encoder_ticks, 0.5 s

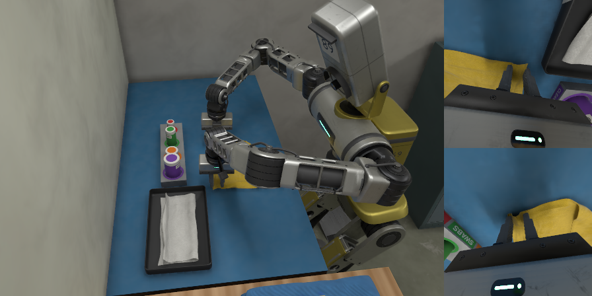R joints 83 74 -94 118 -95 79 -35, 366 -303 794, 0 5 -100, -98 17 0, 22. L joints 102 -6 -116 80 -70 63 -21, 405 -94 794, -1 -5 -100, 98 -17 0, 22. Torso joints 307. Base. Camera 555 768 1724, -14 -74 -66, -98 19 0
2991,2886,980,3395,968,2951,1649,22,3209,1980,726,2957,1247,2769,1803,22,307,0,0,2048

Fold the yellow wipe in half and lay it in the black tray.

2989,2867,983,3360,969,2949,1635,6,3196,1970,727,2912,1251,2781,1773,6,306,0,0,2048
